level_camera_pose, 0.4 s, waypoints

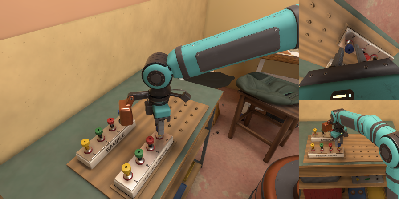R 15 457 455, 0 100 0, 18 0 -98, 35. Camera 1279, -3 59 81, 100 4 0
R504614364500600500518500402035

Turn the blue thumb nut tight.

R504614364500600500595500470035
